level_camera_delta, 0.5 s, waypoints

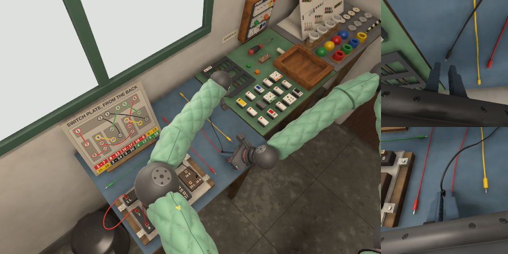R 159 985 468, -58 71 40, 56 0 83, 7. L 116 972 744, -7 94 35, -98 0 -18, 17. Base. Camera 1028, 2 86 52, 100 -2 0

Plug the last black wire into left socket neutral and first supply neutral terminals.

R500500500500500500493 L492543498548514505500 B500500500
